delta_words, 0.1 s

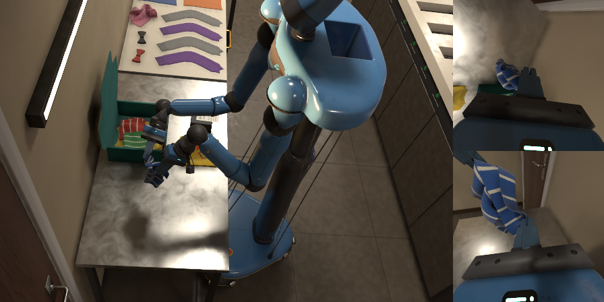R -144 1386 1014, -23 36 -90, -97 -20 17, 2. L -76 1316 904, -56 81 -17, -78 -58 -23, 2. Base. Camera 1653, 10 79 61, 99 -13 0

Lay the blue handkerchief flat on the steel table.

R left 1 up 15 away 3 tipaway 4 tipright 3 close 2 L right 1 down 1 near 8 cw 3 close 2 B500500500
